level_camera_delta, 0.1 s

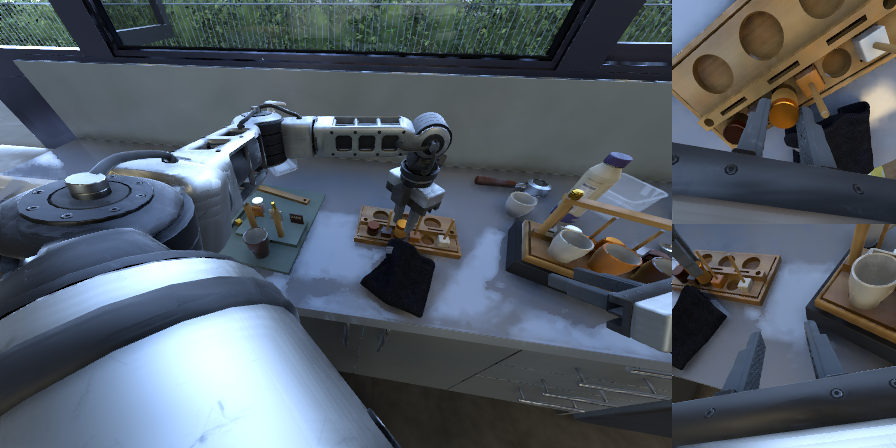R 377 315 191, -19 58 80, 97 0 23, 41. L 160 373 378, 1 100 1, 51 0 -86, 28. Base. Head 48 45. Camera 439, 0 71 71, 100 0 0

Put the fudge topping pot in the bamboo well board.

R500500500 L500506500500500500488 B500500500
